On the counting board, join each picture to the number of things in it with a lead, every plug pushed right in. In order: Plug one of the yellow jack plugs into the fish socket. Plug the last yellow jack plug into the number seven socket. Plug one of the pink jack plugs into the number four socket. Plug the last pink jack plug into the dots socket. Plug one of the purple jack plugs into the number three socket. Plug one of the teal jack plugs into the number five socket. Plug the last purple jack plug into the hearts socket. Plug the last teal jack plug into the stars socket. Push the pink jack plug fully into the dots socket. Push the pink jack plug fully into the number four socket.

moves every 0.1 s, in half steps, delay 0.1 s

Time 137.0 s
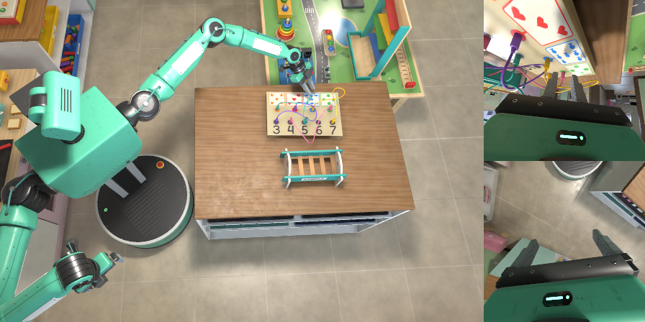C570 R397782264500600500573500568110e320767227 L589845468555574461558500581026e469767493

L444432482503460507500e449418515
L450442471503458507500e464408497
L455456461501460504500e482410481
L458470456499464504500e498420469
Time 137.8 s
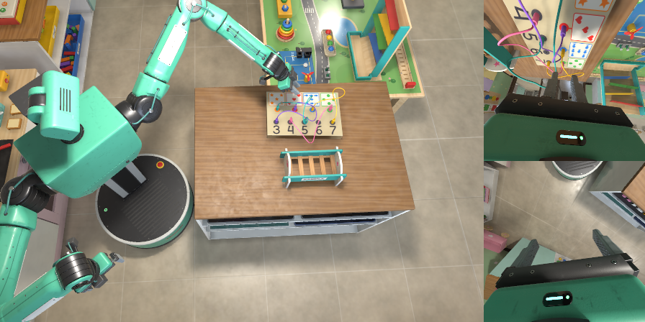C570 R397782263500600500573500568110e321767227 L569826452561579496506500600026e462736487

L456500423499450506500
L460528413499442508500
L469564417497436508500
L484598439497436508500
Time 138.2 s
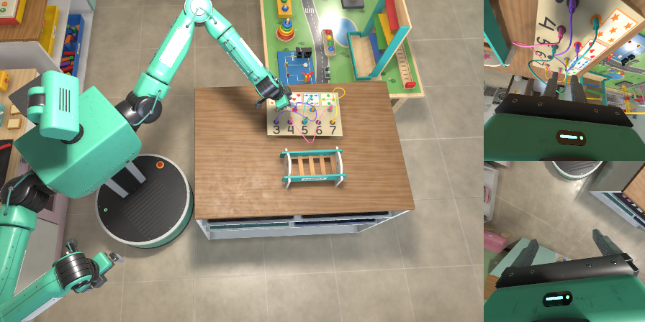C570 R396782263500600500573500568110e321767227 L561829434553582519467500594026e476747483

L496608471497452506500
L502602500498476502500
L502578514
L500550514500498500500
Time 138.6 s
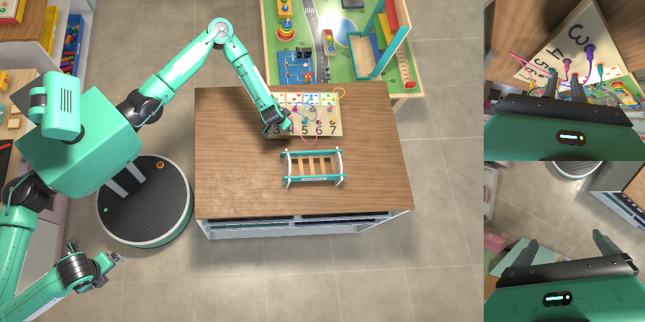C570 R397782264500600500573500568110e321767227 L561852429543585531441500581026e486765479

L501526508500500500500
hold
L498500502
hold
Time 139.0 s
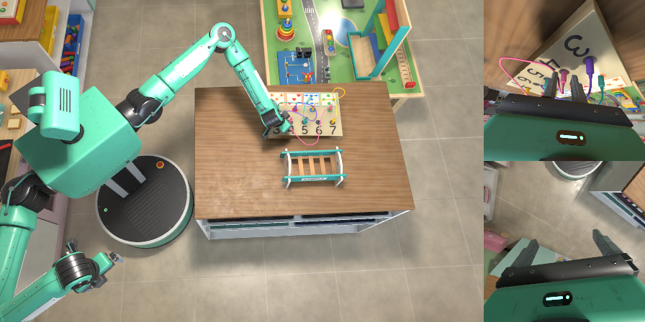C570 R397782263500600500573500568110e320767227 L561858431543585531441500581026e487767478

hold
hold
hold
L507498507
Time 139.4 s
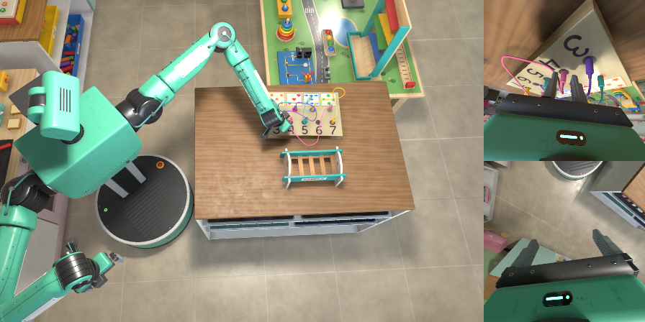C570 R397782264500600500573500568110e320767227 L561857431543585531441500581026e487767478

L514502512
L518506515
L516510514
L510508512
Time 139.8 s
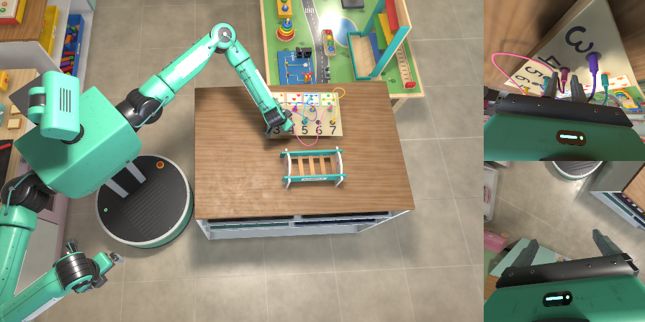C570 R397782264500600500573500568110e321767227 L565859433543585531441500581026e487768478

L505506507
hold
hold
L498500500
hold
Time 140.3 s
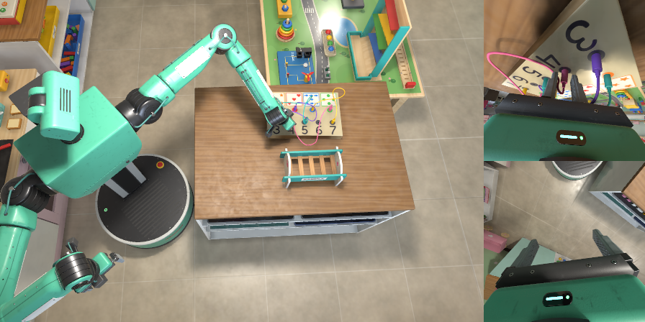C570 R397782263500600500573500568110e321767227 L566860434543585531441500581026e488769478

L498498500500500500496
hold
hold
L498498500500500500496
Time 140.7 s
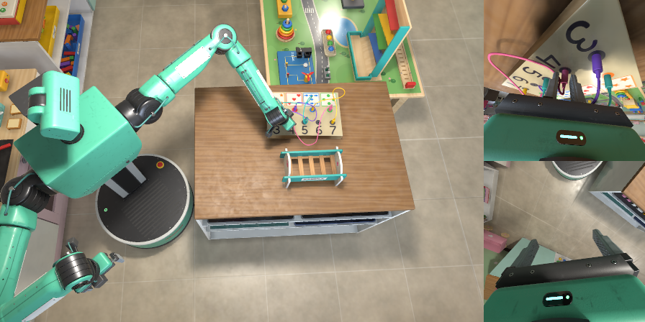C570 R397782263500600500573500568110e321767227 L566860434543585531441500581022e488769478

hold
L498498500500500500496
hold
L498498500500500500496
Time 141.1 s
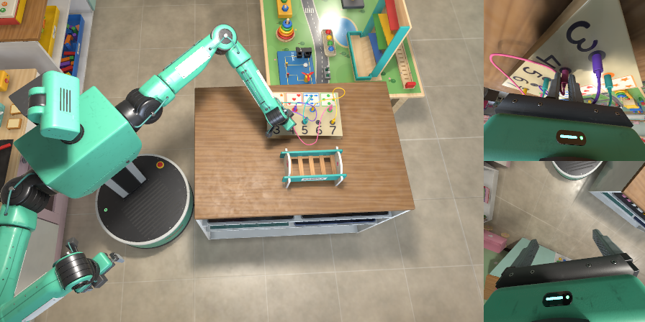C570 R397782264500600500573500568110e321767227 L566860434543585531441500581016e488769478

hold
L498498500500500500496
hold
hold
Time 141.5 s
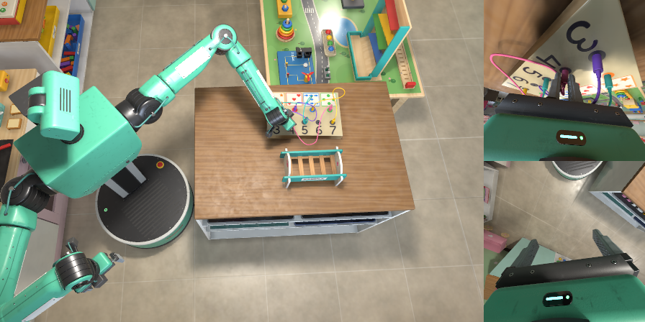C570 R397782264500600500573500568110e321767227 L566860434543585532441500581015e488769478

hold
hold
L498498502500500500506
hold
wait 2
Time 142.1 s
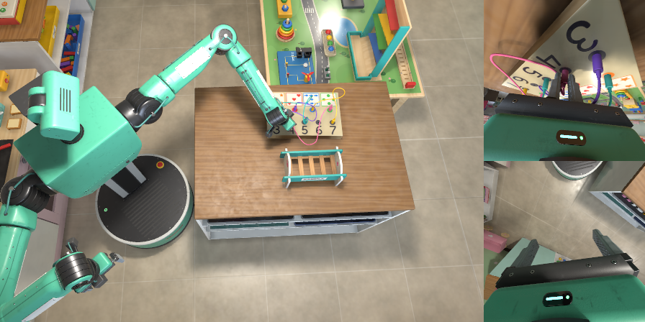C570 R397782263500600500573500568110e321767227 L566860434543585532441500581014e488769478

hold
hold
hold
hold
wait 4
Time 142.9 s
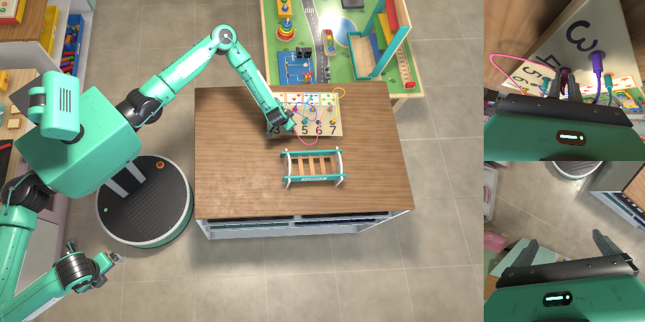C570 R397782264500600500573500568110e321767227 L566860434543585532441500581014e488769478

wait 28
L498500500
L498504500
L496506499
L498508500
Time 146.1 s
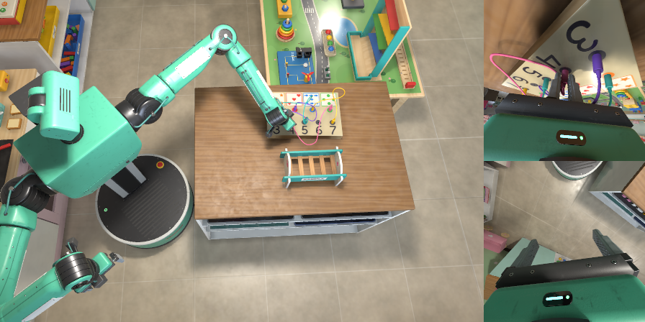C570 R397782263500600500573500568110e321767227 L566860434543584532441500581014e488770478

L498510500
hold
L498504500
L498498500
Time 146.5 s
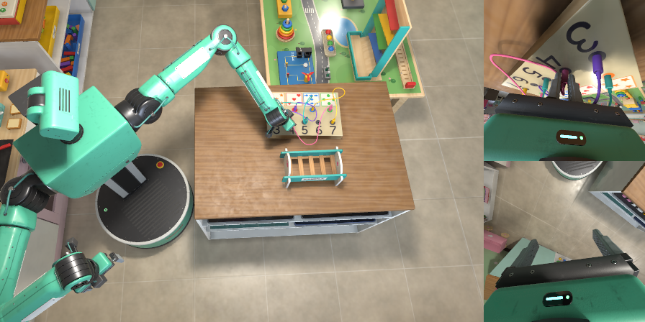C570 R397782263500600500573500568110e321767227 L566861434544584532441500581014e488770478

hold
hold
hold
hold
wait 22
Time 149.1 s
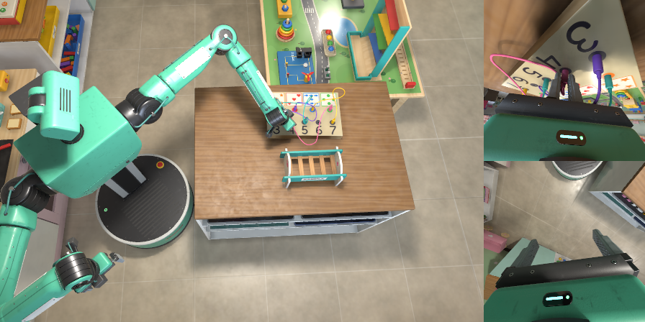C570 R397782264500600500573500568110e321767227 L566861434543584532441500581015e488770478

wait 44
L496498499498500500515
L496498499498500500513
L498498502500500500500
L498496502
L494490499
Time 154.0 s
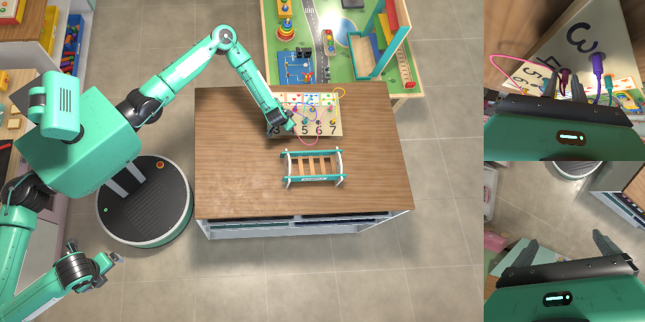C570 R397782263500600500573500568110e320767227 L566861434543585531441500581028e488769478

L489476494
L480454487
L465430479
L447414472500504498540
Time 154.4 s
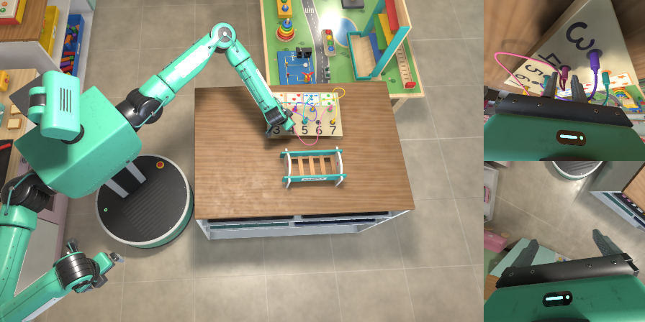C570 R397782264500600500573500568110e320767227 L563854432543585531441500581028e486764479

L432414470502510498540
L417422472503516496540
L408434477503520496519
L406446482503520496500
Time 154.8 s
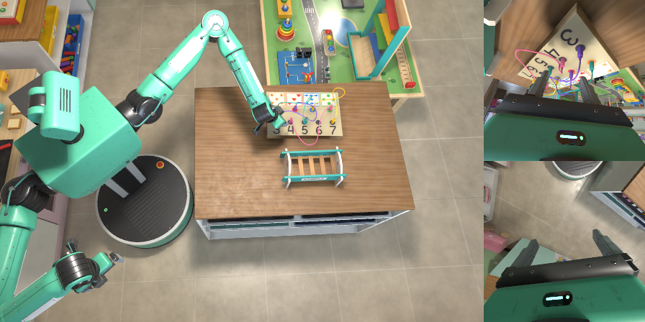C570 R397782263500600500573500568110e321767227 L548837426548583528449500586070e477748482

L411458485501518496500
L427468488501514496500
L451478493500510498500
L472488496
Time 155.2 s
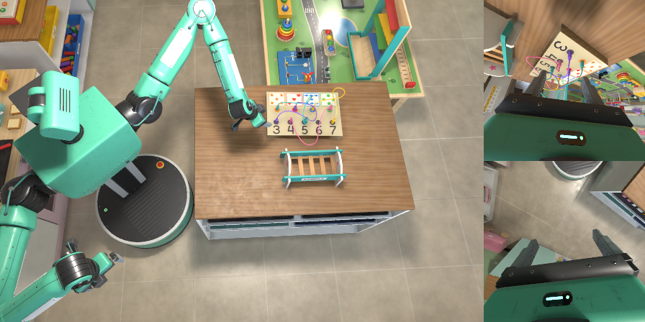C570 R397782263500600500573500568110e321767227 L531829422554581523460501592070e468738484

hold
L496498499
hold
hold
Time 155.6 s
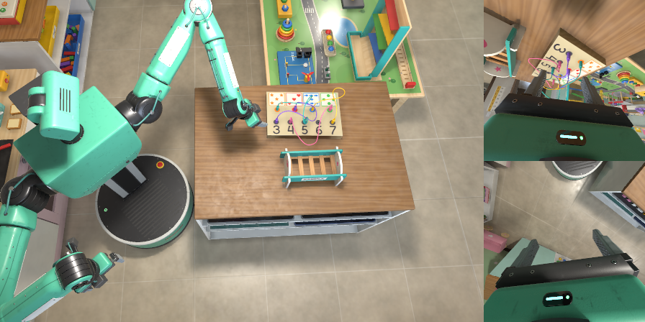C570 R397782263500600500573500568110e321767227 L529828422554581523461501592070e468738484

hold
hold
hold
hold
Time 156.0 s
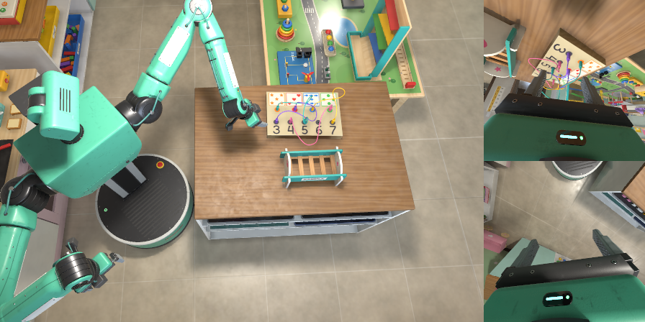C570 R397782263500600500573500568110e321767227 L529828422554581523461501592070e468738484

hold
hold
hold
hold
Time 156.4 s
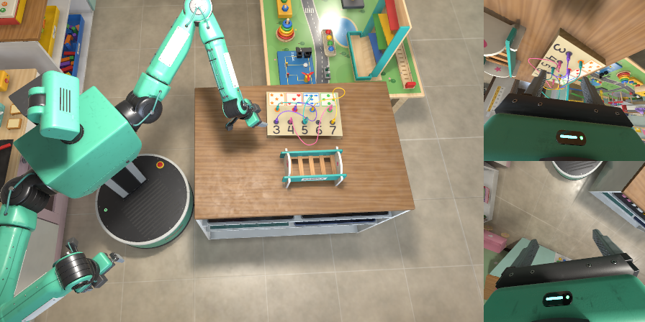C570 R397782263500600500573500568110e321767227 L529828422554581523461501592070e468738484

done
